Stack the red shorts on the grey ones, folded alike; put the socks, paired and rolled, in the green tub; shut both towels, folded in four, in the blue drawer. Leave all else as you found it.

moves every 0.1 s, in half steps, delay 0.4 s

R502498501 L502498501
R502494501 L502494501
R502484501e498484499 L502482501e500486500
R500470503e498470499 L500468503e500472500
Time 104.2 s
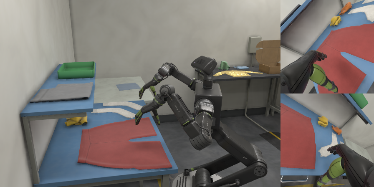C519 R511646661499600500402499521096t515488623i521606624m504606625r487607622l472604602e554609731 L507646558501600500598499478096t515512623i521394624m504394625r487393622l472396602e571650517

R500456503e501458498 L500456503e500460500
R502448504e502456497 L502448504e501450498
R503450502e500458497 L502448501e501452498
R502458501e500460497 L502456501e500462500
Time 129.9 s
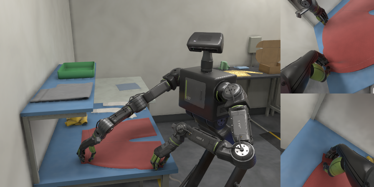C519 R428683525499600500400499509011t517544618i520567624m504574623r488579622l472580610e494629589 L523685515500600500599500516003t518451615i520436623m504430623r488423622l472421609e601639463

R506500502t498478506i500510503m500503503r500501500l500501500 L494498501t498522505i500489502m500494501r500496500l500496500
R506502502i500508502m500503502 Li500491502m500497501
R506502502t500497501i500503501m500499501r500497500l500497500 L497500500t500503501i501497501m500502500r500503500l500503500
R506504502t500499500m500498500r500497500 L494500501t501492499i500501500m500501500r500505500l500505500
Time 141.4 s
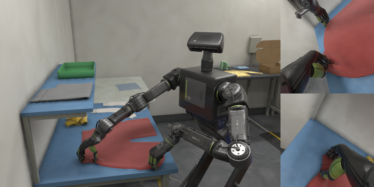C519 R427683525500600500400500509053t515513624i521582625m504579624r487582622l472584609e494628589 L517685513500600500599500516000t514442616i526441625m503446623r488447622l472445609e597639464

R498504503499500492500t501495500m500509501
R500506503500500490500t499500500m500508501
R500506503500500490500t499503500
R500508503499500492500t500507500i500496500m500501501r500494500l500493500
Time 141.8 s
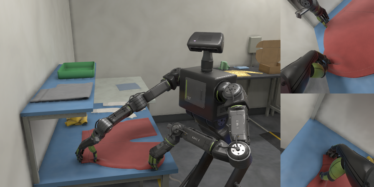C519 R426683525501600500400501509064t515506624i521586625m504585624r487587622l472589609e494628588 L517685513500600500599500516000t514442616i526441625m503446623r488447622l472445609e597639464

R502510504497500493500t501514500i500492500m500497501
Rt501518499i500489500m501494501r500493500
Rt500497500i500503501m501501502r500504500l500506499
Rt499491500i500507500
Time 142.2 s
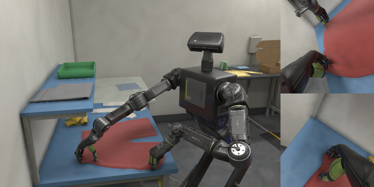C519 R426683525506600500401506509066t515505624i521587625m503587624r487587622l472589609e494625585 L517685513500600500599500516000t514442616i526441625m503446623r488447622l472445609e597639464

Ri500510500m501506502
R504510505m501506502
Rm501506502
Ri500499500m500507502
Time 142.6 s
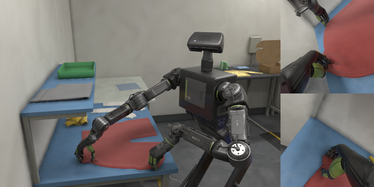C519 R426683525507600499401507509051t516515624i521581626m504583624r487583622l472586609e494624584 L517685514500600500599500516000t514442616i526441625m503446623r488447622l472445609e597639464

R503510502500500497500i500498500
R503510502500500503500i500497500m500508502
R505510504500500507500m501509503
R506508505499500509500i500499500
R505508504500500510500
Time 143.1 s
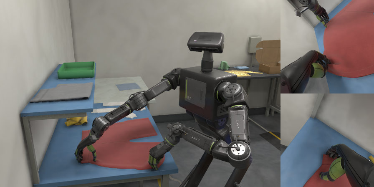C519 R426683525507600499401507509064t515507624i521589625m504584624r487587622l472589609e494624585 L517685514500600500599500516000t514442616i526441625m503446623r488447622l472445609e597639464

R505508504501500508500m500507501
R505506504500500507500
R503506502499500504500
Rm500502500
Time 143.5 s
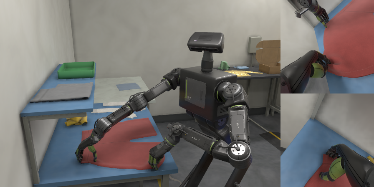C519 R426683525502600500400502509064t515507624i521587625m504586625r487587622l472589609e494627587 L517685513500600500599500516000t514442616i526441625m503446623r488447622l472445609e597639464

Rm500498499
Rt501499500m500495499
Rm500495499
R504506505t502499500
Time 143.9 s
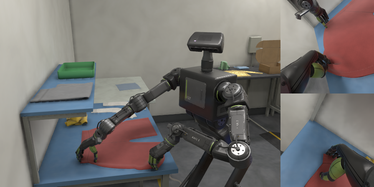C519 R427683525495600500401495509067t514507624i521587625m504592627r487587622l472589609e494629589 L517685514500600500599500516000t514442616i526441625m503446623r488447622l472445609e597639464

R505506504
R506506505
R508506503m500499500
R506506502t501498501
R507506500
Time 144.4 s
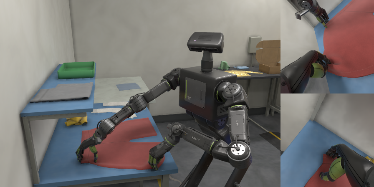C519 R427683525496600500401496509064t515508624i521587625m504588626r487587622l472589609e494629590 L517685514500600500599500516000t514442616i526441625m503446623r488447622l472445609e597639464

R509506501t500497501
R508508503
R508508503t500496500
R508508503
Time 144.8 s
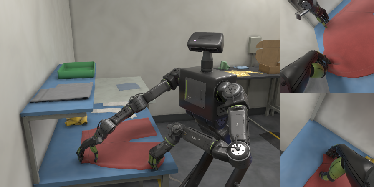C519 R428683525495600500401495510063t516509624i521587625m504587626r487587622l472589609e494630590 L517685514500600500599500516000t514442616i526441625m503446623r488447622l472445609e597639464

R508508503t500495500
R508508503
R509508501t500495499
hold
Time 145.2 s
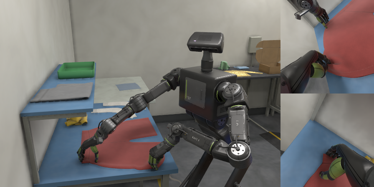C519 R429683525495600500401495509063t516509625i521587625m504587626r487587622l472589609e494630591 L517685514500600500599500516000t514442616i526441625m503446623r488447622l472445609e597639464

R506508502
R506506502
R506506502500500500500
hold
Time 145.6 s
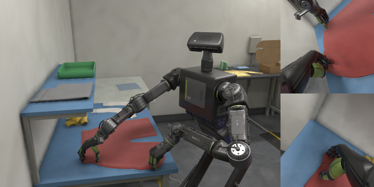C519 R430683525496600500401496509064t515507625i521587625m504587626r487587622l472589609e494631591 L517685514500600500599500516000t514442616i526441625m503446623r488447622l472445609e597639464

hold
Rt500498500
hold
hold
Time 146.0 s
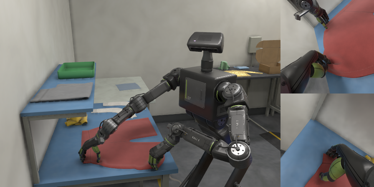C519 R430683525496600500401496509066t515506624i521587625m504587626r487587622l472589609e494631592 L517685514500600500599500516000t514442616i526441625m503446623r488447622l472445609e597639464

hold
Rt500499501
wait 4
Rt500499500
R503504502
hold
R505504504
R506504505t501499499
R508504503
R508504503
R507504500t500497500
R507504500
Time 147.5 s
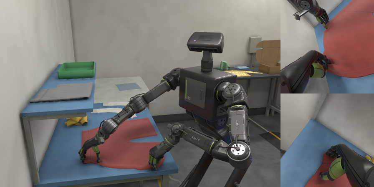C519 R431683525496600500401496509064t515507625i521587625m504587626r487587622l472589609e494631592 L517685514500600500599500516000t514442616i526441625m503446623r488447622l472445609e597639464

R509504501
R508504503501500498500
R508504503
R508504503
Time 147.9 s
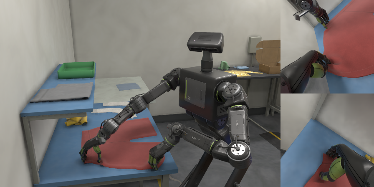C519 R432683525496600500401496509064t515508624i521587625m504587626r487587622l472589609e494632592 L517685514500600500599500516000t514442616i526441625m503446623r488447622l472445609e597639464

R506504502
hold
Rm499499499
hold
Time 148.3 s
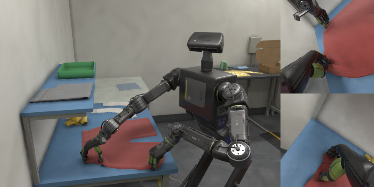C519 R433683524497600500400497509064t515507624i521587625m504587626r487587622l472589609e494632592 L517685514500600500599500516000t514442616i526441625m503446623r488447622l472445609e597639464

Rt500494500i500502500m499502499r500503500
R498502503m500503500
R493502503t501493501i500503500
R490502503t501495500
R490502503r500501500l500501500
R490502503i500499500m501499500r500497500l500500501
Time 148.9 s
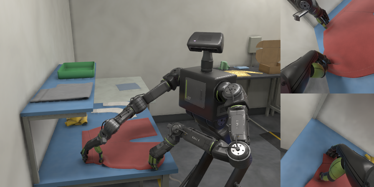C519 R433683524497600500400497509066t515506624i521587625m503587625r487588622l472589609e494632593 L517685514500600500599500516000t514442616i526441625m503446623r488447622l472445609e597639464

R490502503t500511501i500495500m501497500r500494500l500497500
R489500505t501521501i500490500m500495500l500496500
R488500503t501523500i500490500m500495500l500499500
R488502503t501513500i500496500m500498500r500501500
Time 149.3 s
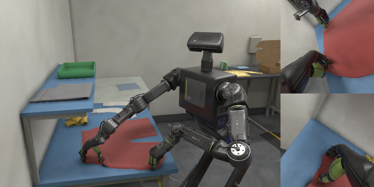C519 R431683525497600501400497509075t515499624i521590625m504589625r487590622l472590609e494631592 L517685514500600500599500516000t514442616i526441625m503446623r488447622l472445609e597639464

R488502503t500497500i500506500m500503500r500505500l499507498
R488502503t500487500i500511500m500506501r500507500l499509497
R489502505t500487500m500506501l500507498
R495502504t500488499l500506498
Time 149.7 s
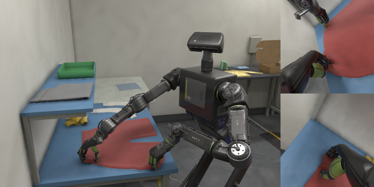C519 R429683525497600500400497509052t515515625i521580625m504584625r487584622l473584611e494630590 L517685514500600500599500516000t514442616i526441625m503446623r488447622l472445609e597639464

Rt500491499
Rt500493499
hold
Rt500498500
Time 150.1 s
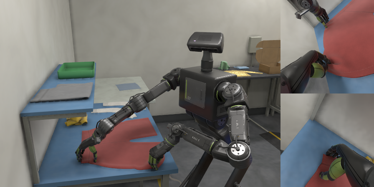C519 R426683525497600500400497509069t515506625i521590626m504590626r487591622l473590609e494629589 L517685514500600500599500516000t514442616i526441625m503446623r488447622l472445609e597639464

hold
Rt500505501i500497500m500497500r500497500l500497501
Rt501513501i500495500m500497499r500495500l500494501
Rt500506500i500496500m500496499r500496500l500497501
R500502503500500500500t500505500i500496500m500496500r500497500l500497500
Rt500504500i500495500m500495500r500495500l500496500
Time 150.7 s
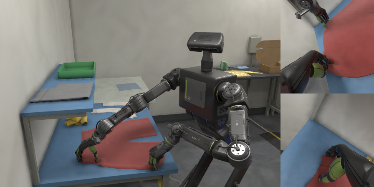C519 R426683525497600500400497509076t515499624i521590625m504591626r487591622l473593608e494629589 L517685514500600500599500516000t514442616i526441625m503446623r488447622l472445609e597639464

Rt500505500m500495500r500496500
R503502502i500495500m500495500r500495500l500495500
R506502502t500505500m500496500r500496500
R505502504t500511500i500495500m500495500r500495500l500495500
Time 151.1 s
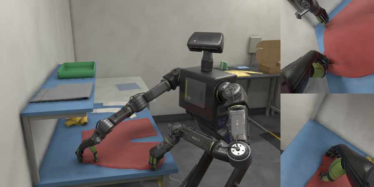C519 R426683525498600500400498509066t515505624i521585625m504586625r487586622l473588609e494629589 L517685514500600500599500516000t514442616i526441625m503446623r488447622l472445609e597639464

R505502504500500500500t501506500m500496500r500496500
R505502504t501511500i500495500m500495500r500495500l500495500
R506502502t501505500i500496500m500495500
R506502502t500505500i500495500m500495500r500495500l500495500
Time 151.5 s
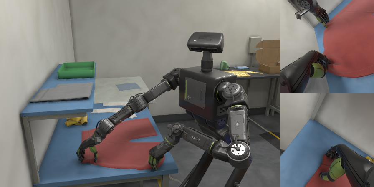C519 R427683525498600500400498509057t514508624i521580625m504580625r487580622l473582609e494629589 L517685514500600500599500516000t514442616i526441625m503446623r488447622l472445609e597639464

R505502504t500504500i500496500m500495500r500496500
R505502504t500504500i500495500m500495500r500494500l500495500
R506502502t500504500i500496500m500495500
R506502502t500510500i500494500m500495500r500494500l500495500
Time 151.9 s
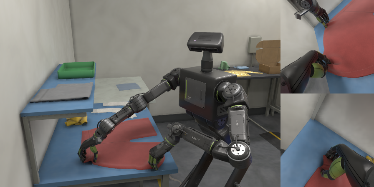C519 R428683525498600500400498509043t515516624i521574626m504575625r487575622l473577609e494630589 L517685514500600500599500516000t514442616i526441625m503446623r488447622l472445609e597639464

R505502504t501502500i500498500m500499500r500494500l500494500
R505502504t502519496i500489497m500494498r500494500l500494500e497496508
R506502502t504534487i500481493m500489496r500494500l500494500e498498503
R506500502t505541481i499477491m500486495
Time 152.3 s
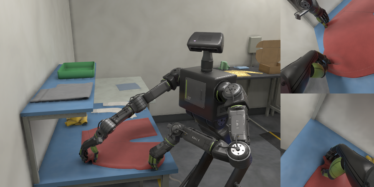C519 R429683525498600500400498509034t514520624i521569626m504570625r487569622l473571609e494630590 L517685514500600500599500516000t514442616i526441625m503446623r488447622l472445609e597639464

R507498500t504530485i499483493m500489496r500496500l500496500
R506498502t504523488i499483494m500492498r500497500l500496500
R506498502t504524488i500482494m501492498r500497500l500496500
R506498502t504525487i500480493m501491498r500496500l500496500
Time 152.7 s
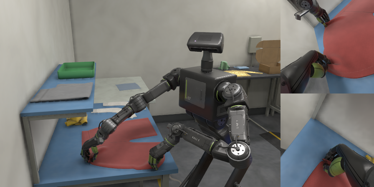C519 R430684525498600500400498509003t516541619i521557622m504561623r487562622l473564609e493630591 L517685514500600500599500516000t514442616i526441625m503446623r488447622l472445609e597639464

R506498502t504527485i499479491m501489496r500495500l500495500
R506498502i496478491m500488496r500495500
Rt504527485m500488496r500496500l500496500
Ri498477489r500497499l500497500
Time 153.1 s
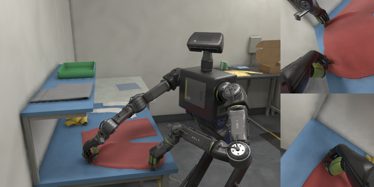C519 R431684525498600500400498509000t516543620i522557624m504558623r487558622l472559609e493631592 L517685514500600500599500516000t514442616i526441625m503446623r488447622l472445609e597639464

R502500501t507529484i499476489m501487495r500496499l500497500
Rt507529483i499475488m501486494l500497500
hold
Rt507530482i499474488m502486494r500497500
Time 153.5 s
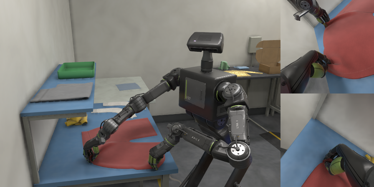C519 R432683525498600500400497509000t513545620i521556625m503557625r487553622l472554609e493631592 L517685514500600500599500516000t514442616i526441625m503446623r488447622l472445609e597639464

hold
Rl500499500
Ri498473487m502485493r501497499
Rt507532481
R500496503 L500494503
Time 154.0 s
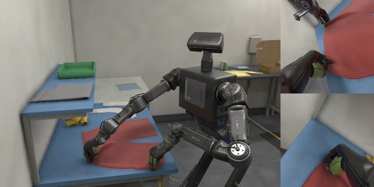C519 R432684525498600500400498509000t513545620i520556626m502556625r487551622l472551609e493631592 L517685514500600500599500516000t514442616i526441625m503446623r488447622l472445609e597639464

R502482504499498504500m500485493l501499500 L501476508
R501470506500496507500 L499458514
R501466508501496508500 L497450518
R500464510500496510500 L499452519
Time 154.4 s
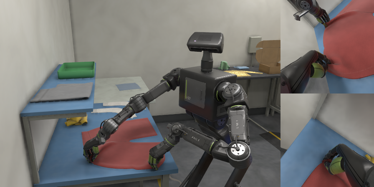C519 R432683525498600500400498509000t514544621i523555626m505556626r487549622l472550609e493631592 L517685514500600500599500516000t514442616i526441625m503446623r488447622l472445609e597639464

R500468510500496510500 L499452519499502502500
R499472512500496507500 L499452522
R499474512500494507500 L501454523499504504500
R499474512500494510500 L500456524499504504500
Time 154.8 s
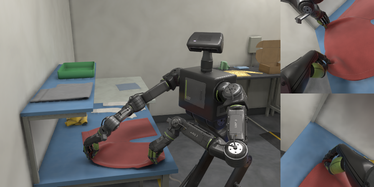C519 R432678526492600501401492507000t515544621i523555626m505556626r487548622l473549609e492631595 L517677516500600500599500516000t514442616i526441625m503446623r488447622l472445609e594637464

R499476512500494510500 L498456526499504504500e470484503
R498478513500496510500i496473487 L500454527499504504500
R497478515500496507500 L501456530499504504500
R498480516500494507500 L501458530498504506500
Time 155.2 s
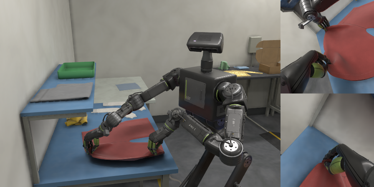C519 R431672528486599500401486503000t515544621i523555626m505556626r488548622l473549609e490631600 L516667521497600500599503514000t514442616i526441625m503446623r488447622l472445609e589635464

R498480516500494510500t506534480m500485492 L499460532498504506500
R498480516500494510500 L498462533501504506500
R498480513500494507500i497473486 L498464533501504506500
R497480515500494507500i497472486m502485492e492492521 L498466533498504506500
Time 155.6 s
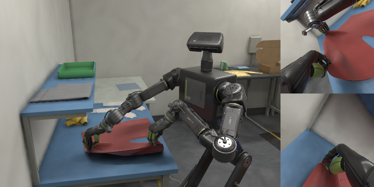C519 R430668530480598500402480500000t514543621i522555626m505556626r488548622l473549609e488631605 L516659525494600499599506511000t514442616i526441625m503446623r488447622l472445609e582632466

R497480515500496507500e491488523 L499468536498504506500
R498480516500496507500e494494523 L498468538500504507500
R498482516500494507500t507534479 L499470539501506506500
R497484518500494507500m504485493 L499470539501506506500
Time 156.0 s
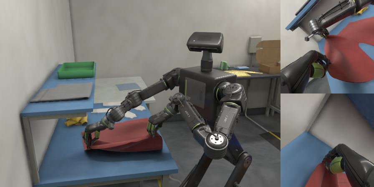C519 R429664533473596498404473495000t514544621i522556627m502555626r488548622l473549609e487631610 L515650533489599499599511508000t514442616i526441625m503446623r488447622l472445609e574630469

R497484518500496507500 L498472540500506507500
R498484516498496506500i497471486 L498474543500504507500
R497484518498496506500t505535479 L497476545500504507500e463480527
R497484518500494507500 L497476545500506507500e464466523
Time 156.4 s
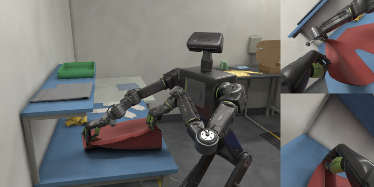C519 R428660537467595497406467491000t514544621i521556627m501554626r488548622l473549609e485630616 L514643541485599499599515504000t514442616i526441625m503446623r488447622l472445609e566628474

R497484518500494507500 L496476546500506507500e463456520
R498486516500496507500 L500482542501504506500e469460519
R499490509 L502490524e483474513
L503496507e497494500
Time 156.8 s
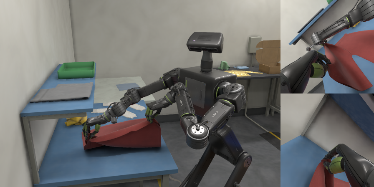C519 R427657540463593495408463488000t517543622i523555627m509554627r488548622l473549609e485629621 L513638551479598499598521500000t514442616i526441625m503446623r488447622l472445609e558625480

R501498498500500500500
hold
hold
hold
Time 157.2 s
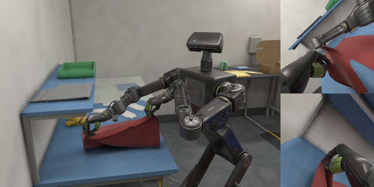C519 R426655543460591494410459486000t517543622i523556627m509554627r488548622l473549609e484629626 L512635558476597500597524498000t514442616i526441625m503446623r488447622l472445609e551618484

hold
hold
hold
hold
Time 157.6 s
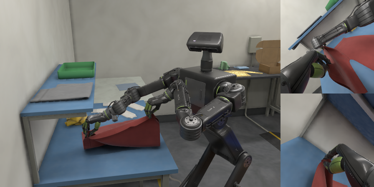C519 R426655543460591494410459486000t517543622i523555627m509554627r488548622l473549609e484629626 L512635558476597500597524498000t514442616i526441625m503446623r488447622l472445609e551618484

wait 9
B499498500
B496490500
B491479500
B486467501
B482456501
B480449500
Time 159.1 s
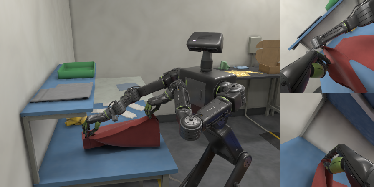C519 R426655543460591494410459486000t517543622i523556627m509554627r488548622l473549609e484629626 L512635558476597501597524498000t514442616i526441625m503446623r488447622l472445609e551618485

B478446500
B478447500
B480450501
B483457501
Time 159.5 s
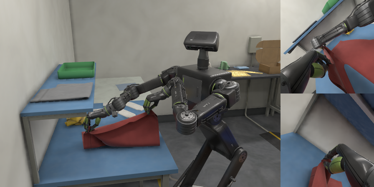C519 R424655560460591494410459486000t517543622i523556627m509554627r488548621l473549609e482629641 L510635575476597501597524498000t514442616i526441625m503446623r488447622l472445609e549618499

B486466500
B490477500
B495489500
hold
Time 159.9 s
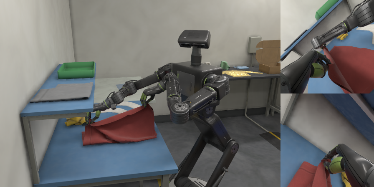C519 R420655585460591493410459486000t517543622i523556627m509554627r488547621l473549609e479629665 L506635600476597500597524499000t514442616i526441625m503446623r488447622l472445609e546618524

hold
hold
hold
hold
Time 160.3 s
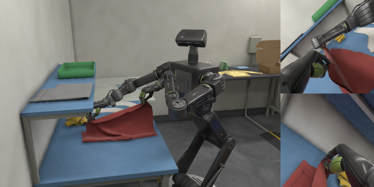C519 R419655594460591493410459486000t517543622i523556627m509554627r488547621l473549609e477629676 L504635609476597500597524499000t514442616i526441625m503446623r488447622l472445609e545618534

hold
hold
hold
hold
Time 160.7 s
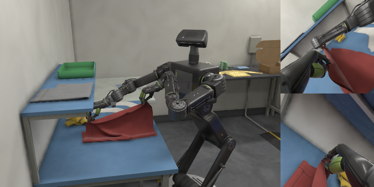C519 R419655593460591494410459486000t517543622i523556627m509554627r488547621l473549609e477629676 L505635608476597500597524499000t514442616i526441625m503446623r488447622l472445609e544618535

hold
hold
hold
hold
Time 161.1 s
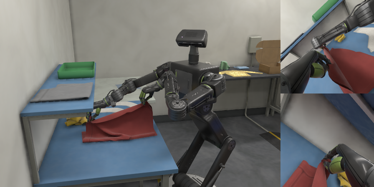C519 R419655593460591494410459486000t517543622i523556627m509554627r488547621l473549609e477629676 L505635608476597500597524499000t514442616i526441625m503446623r488447622l472445609e544618535

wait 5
B500499500
R502496494 B499497500
R504498488 B497495500
R503496485 B496493500
R503496482 B495491500
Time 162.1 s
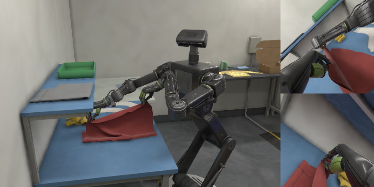C519 R419655593460591494410459486000t517543622i523556627m509554627r488547621l473549609e477629676 L505635608476597500597524499000t514442616i526441625m503446623r488447622l472445609e544618535

R504496478 B495490500
R503498475 B494489500
R504498471 B493488500
R502498470 B493487500
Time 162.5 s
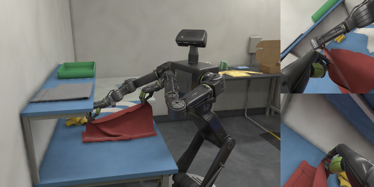C519 R419655593460591494410459486000t517543622i523556627m509554627r488547621l473549609e477629676 L504635610476597500597524499000t514442616i526441625m503446623r488447622l472445609e544618537

R504498471 B493486500
R504498471 B493486500
R503498472 B493487500
R503496472 B494488500
